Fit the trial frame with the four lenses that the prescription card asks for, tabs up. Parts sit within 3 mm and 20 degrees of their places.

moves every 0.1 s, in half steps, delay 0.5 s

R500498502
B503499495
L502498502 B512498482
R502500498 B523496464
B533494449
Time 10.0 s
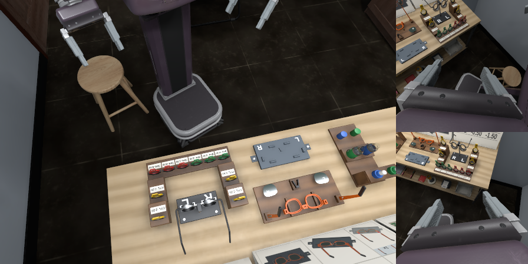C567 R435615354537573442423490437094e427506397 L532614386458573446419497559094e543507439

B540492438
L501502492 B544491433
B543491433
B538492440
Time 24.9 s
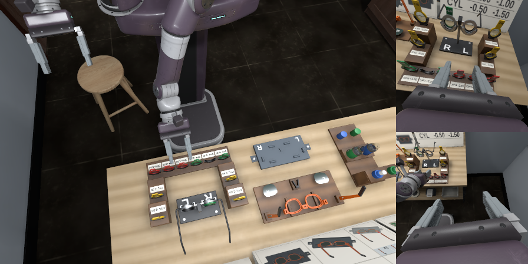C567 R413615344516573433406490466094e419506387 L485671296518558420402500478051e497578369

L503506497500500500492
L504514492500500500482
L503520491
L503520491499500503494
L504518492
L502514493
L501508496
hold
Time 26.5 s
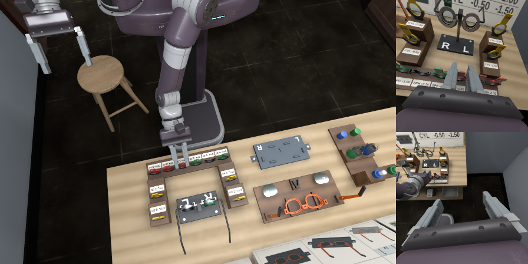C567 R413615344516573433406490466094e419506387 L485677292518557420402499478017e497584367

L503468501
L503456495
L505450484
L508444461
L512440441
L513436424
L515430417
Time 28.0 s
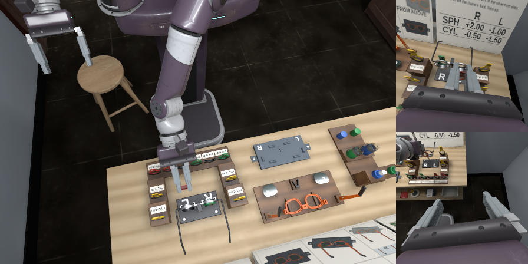C567 R413615343516573433406490466094e419506387 L490650267518557420403500478017e503567357

L499526504
L499516504
L501508504
hold
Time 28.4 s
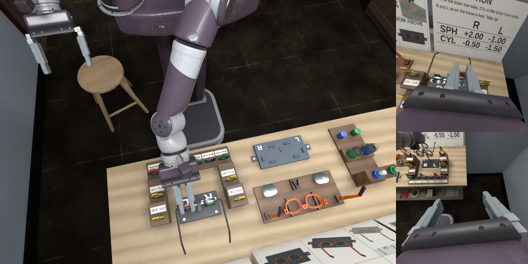C567 R413615343516573433406490466094e419506387 L492649255519557420403500478017e505572351

hold
hold
hold
hold
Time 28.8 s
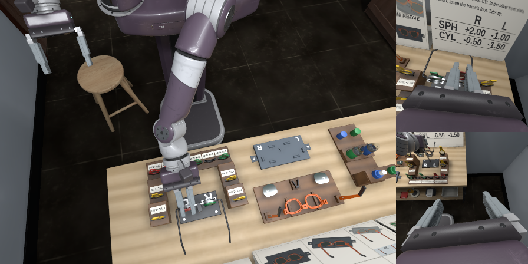C567 R413615343516573433406490466094e419506387 L492655255518557420403500478017e505578350

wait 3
L499500504
L498502507
L500504506
L501504504
L501504502
L501504502
L501504502
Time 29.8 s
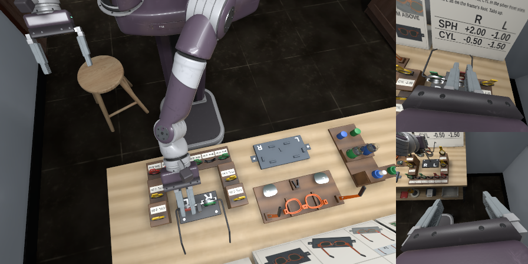C567 R413615343516573433406490466094e419506387 L492655255518557420402500478017e505578350

L501504504
L501506504
L501508502
L503508501
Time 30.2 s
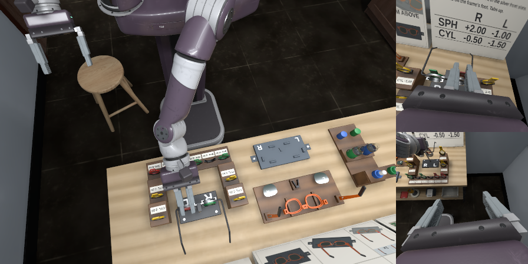C567 R413615343516573433406490466094e419506387 L492657255518557420403500478017e504580350

L503506501
L501506504
L501504504
hold
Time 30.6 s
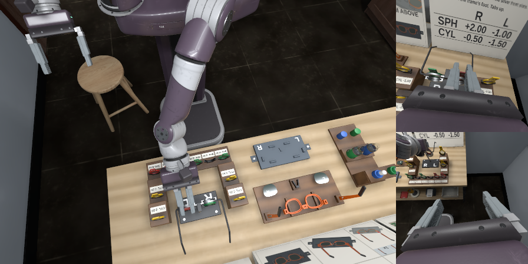C567 R413615343516573433406490466094e419506387 L492658256518556420403500478017e504581351

hold
L501500502501500502510
hold
hold
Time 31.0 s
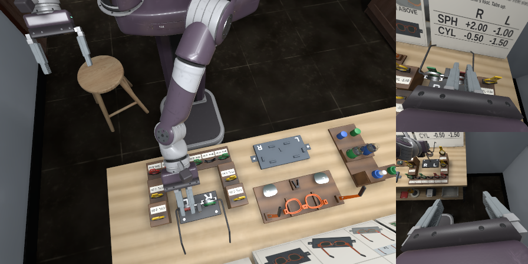C567 R413615343516573433406490466094e419506387 L492660256518557420403500478017e504583350

hold
L502492508
L499484517
L494478527500500500504
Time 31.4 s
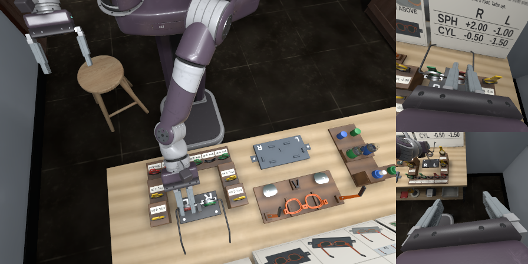C567 R413615343516573433406490466094e419506387 L492661256518557420403500478027e504583351

L486474534
L470484537499500498506
L450502535497500499500
L435520532497500499506
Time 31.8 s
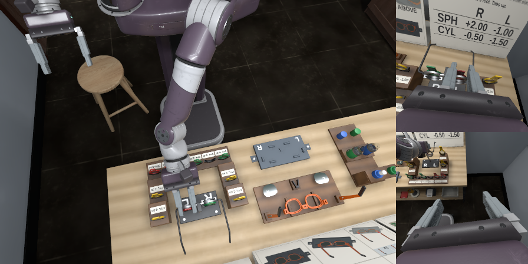C567 R413615343516573433406490466094e419506387 L492660256518557420403499478027e504583351

L428528530
L431528527498500501504
L442524523498502501500
L457518518498502501500
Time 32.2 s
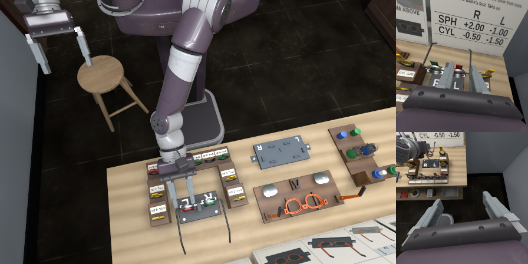C567 R414615343516573433406490466094e419506387 L488656262518556419402499478037e502577354

L469512514
L478508509498500501503
L485504505
L491502505
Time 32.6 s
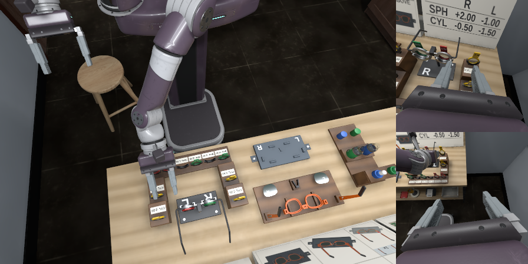C567 R413615343516573433406490466094e419506387 L474662268519555419403500478047e494584357

hold
hold
hold
hold
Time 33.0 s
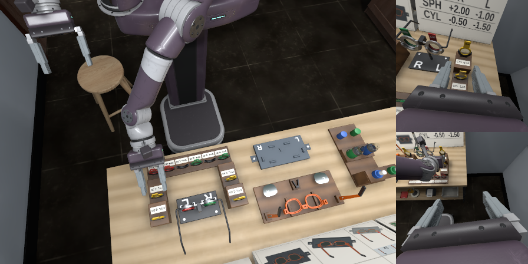C567 R414615344516573433406490466094e419506387 L466665270518554418402500478050e490589360

hold
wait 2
L501506497500500500493
L504512494500500500483
L506518492
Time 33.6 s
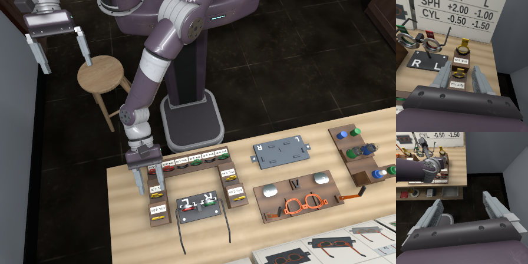C567 R413615344516573433406490466094e419506387 L465665271518554418402499478050e489590360

L503518491498500501494
L504518492
L504514494
hold
hold
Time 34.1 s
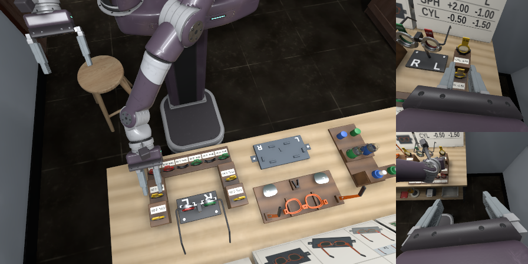C567 R413615344516573433406490466094e419506387 L465667270518554418402500478033e489592360

L500496500
L501498502500500500481
hold
hold
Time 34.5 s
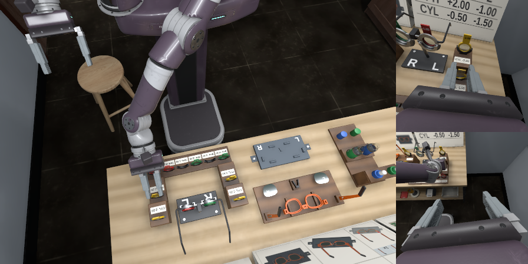C567 R413615343516573433406490466094e419506387 L466671268518554418402500478027e490598359

hold
hold
hold
Re509504501 L503484501e501500502
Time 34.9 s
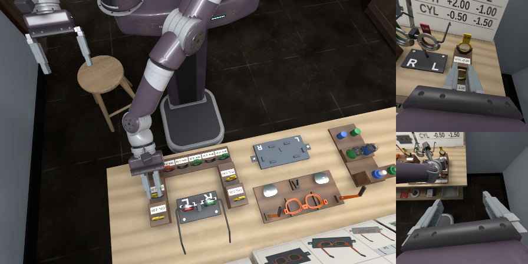C567 R413615344516573433406490466094e419506387 L466671268518554418402500478017e490599359

L503470501e497468499
L507460502e494448489
Re500500500 L513456500e499444492
L527458498
L544458492
L563458488
L573460487
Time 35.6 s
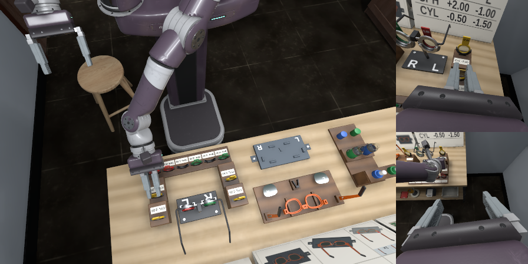C567 R414615343516573433406490466094e420506387 L465669268518554418402499478017e490597359

L575462486499500498500
L571464485
L558476485
L543492484
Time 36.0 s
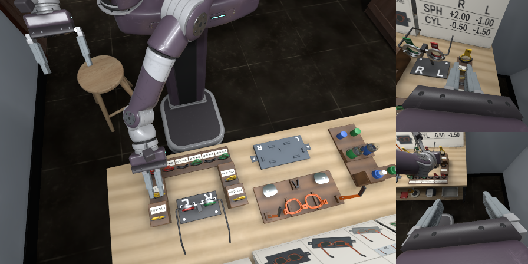C567 R413615344516573433406490466094e420506387 L470660267518554418402499478017e492585358

L525508486
L511518490
L504518494
L502512499498500501500
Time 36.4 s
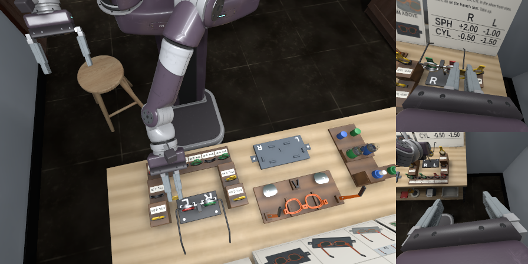C567 R414615343516573433406490466094e420506387 L485652263518553417402500479017e501574356

hold
hold
hold
hold
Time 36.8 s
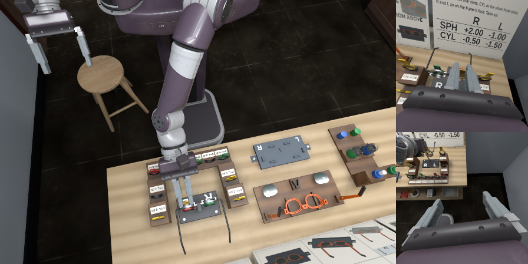C567 R413615343516573433406490466094e420506387 L491653260518554418402500478017e504575354

hold
hold
hold
L503500501
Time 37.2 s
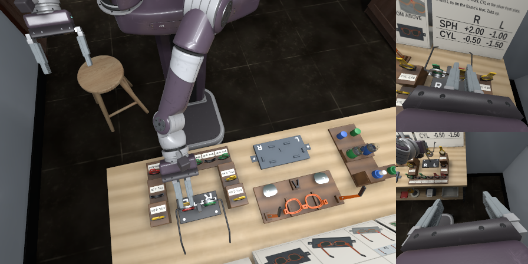C567 R413615343516573433406490466094e420506387 L491655260518553417402500478017e504578354

L502502499
L502502499
L502504499
L503504501
L501504502
L501504502
L501506502
L503508503
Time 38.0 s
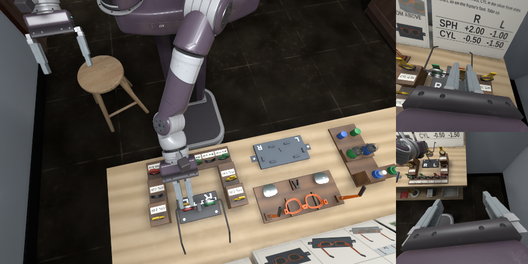C567 R413615343516573433406490466094e420506387 L491656260518553417402500478017e504578353

L501508502
L501508502
L501506502
L503506501
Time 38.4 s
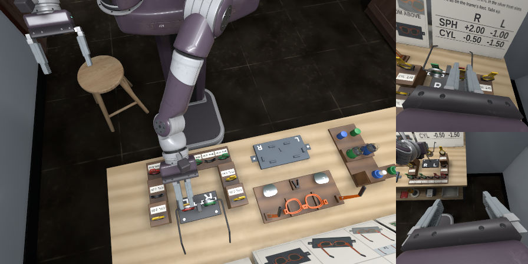C567 R413615343516573433406490466094e420506387 L491657259518553417402500478017e504580353

L503504501
hold
hold
hold
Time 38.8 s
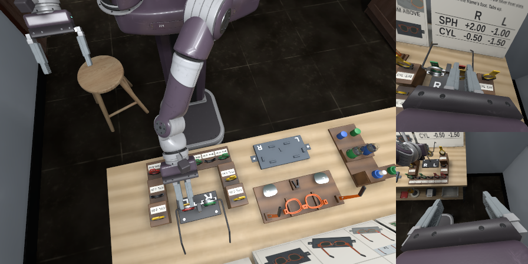C567 R413615343516573433406490466094e420506387 L491659260518553417402500478017e504582353

L501502502500500500510
hold
hold
hold
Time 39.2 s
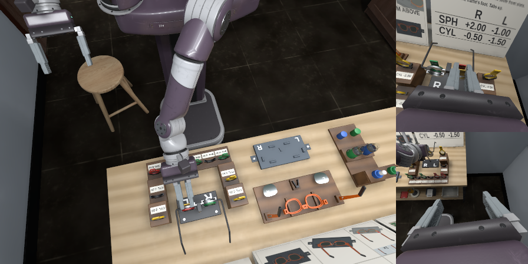C567 R413615344516573433406490466094e420506387 L491660260518553417402500478017e504583353

L502492508
L499484517
L499476528500500500504
L504474539
L522482543503498501504
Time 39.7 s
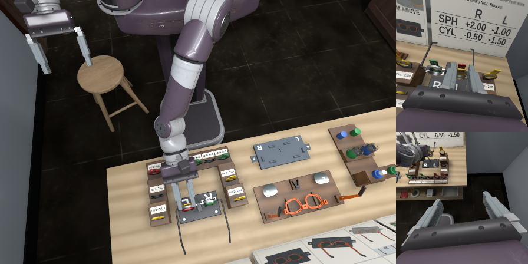C567 R413615343516573433406490466094e420506387 L491661259518553417402500478027e504583353

L548498543504498501500
L571514544506500500505
L586524546507500502500
L591526546507500502505
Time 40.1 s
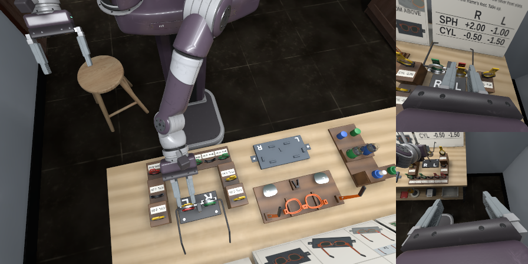C567 R414615343516573433406490466094e420506387 L490658262518553417402500478031e503579355

L590526544507498502500
L578522540506498500503
L564518534504498501500
L549514526504500501500
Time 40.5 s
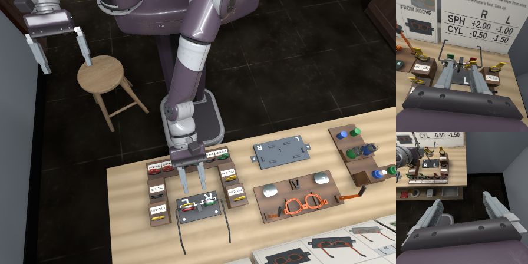C567 R413615344516573433406490466094e420506387 L499657271518555419402500478040e508572359

L535510518
L527506512
L520502508
L513502506502498499503
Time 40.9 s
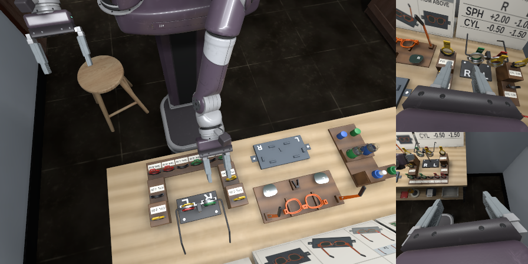C567 R414615344516573433406490466094e420506387 L516663280518559421402500478048e518571362

L506500504
L503498503500500500500
L501498502
hold
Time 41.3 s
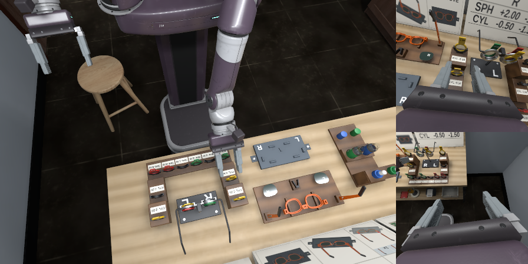C567 R413615344516573433406490466094e420506387 L524665284517561422402500478048e523571364

hold
hold
hold
L503506497500500500492
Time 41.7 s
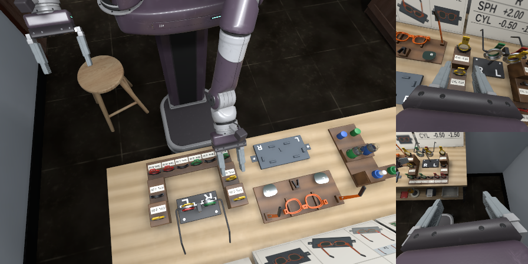C567 R413615343516573433406490466094e420506387 L526666285518561423402500478051e524570364

L504514494500500500482
L504518492498500501500
L504520492499500503494
L503518491
L504512492498500501500
L504506499
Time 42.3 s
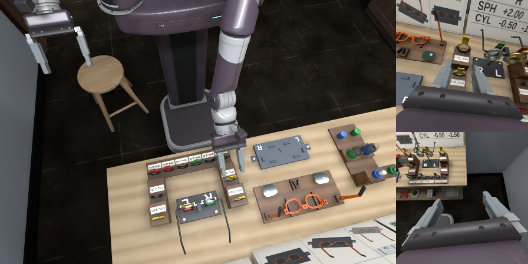C567 R413615344516573433406490466094e420506387 L526667284518561423402500478035e524571364

hold
L501498502
L501498502500500500481
hold
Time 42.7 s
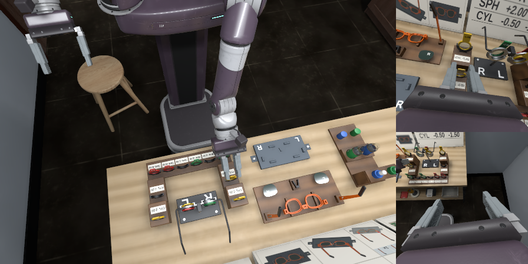C567 R413615343516573433406490466094e420506387 L526671282517561423403499478027e524576362

hold
hold
hold
hold
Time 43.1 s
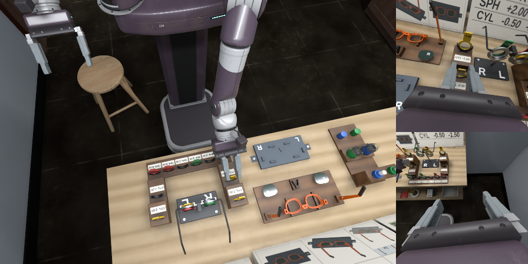C567 R413615344516573433406490466094e420506387 L527671282517560422403499478021e524577362

L500486500
L500472500
L498462501
L495458497
L480456485
L469458474
L455460464
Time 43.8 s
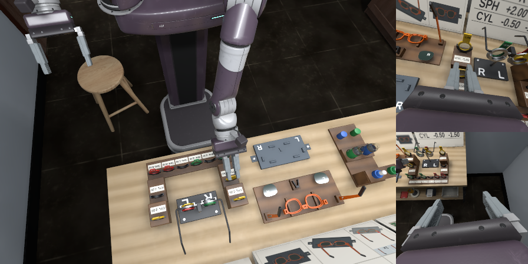C567 R413615343516573433406490466094e420506387 L526670282517560422403499478017e524576362

L445460459
L442462458
L445464461
L457476464
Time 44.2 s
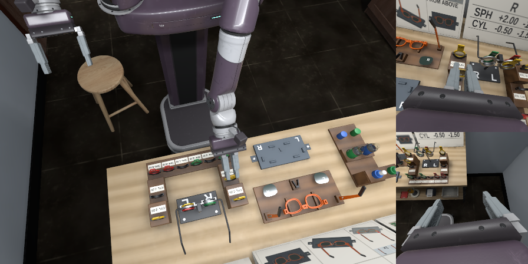C567 R414615344516573433406490466094e420506387 L523661279517560422403499478017e523569363

L471490469
L489508478500500500500
L500518487
L503518495
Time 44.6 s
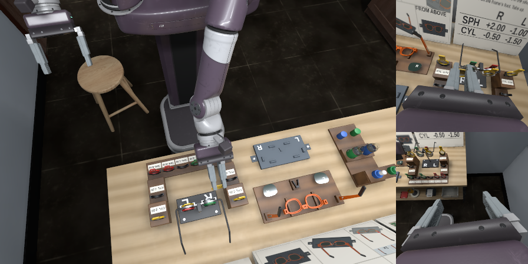C567 R413615343516573433406490466094e420506387 L512654271518561422403500478017e517565358

L503512501
L501504502
hold
hold
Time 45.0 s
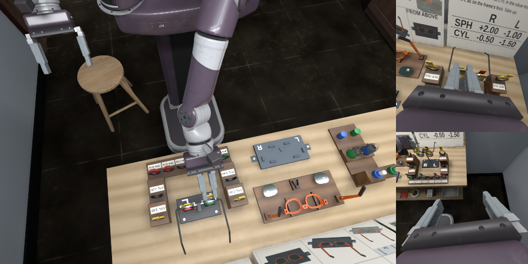C567 R413615343516573433406490466094e420506387 L507653264518561423403500477017e513566354

hold
hold
hold
hold
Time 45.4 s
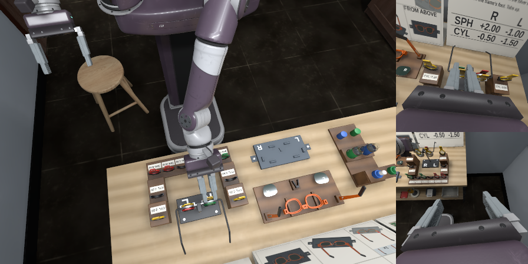C567 R413615343516573433406490466094e420506387 L507656264518561423403500478017e513570354

L503498501
L504500499
hold
L503502501497500499500
L503502501
L503504501
L501504502
L501506502
L501506502
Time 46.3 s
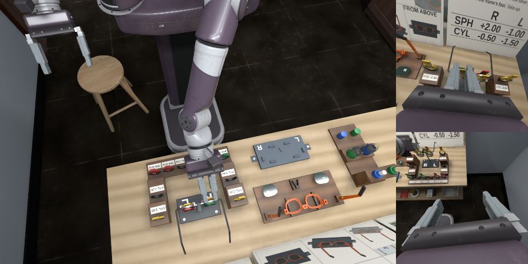C567 R413615343516573433406490466094e420506387 L507656263518561422403500478017e513570353

L503506501
L503506501
L501508502
L501508502
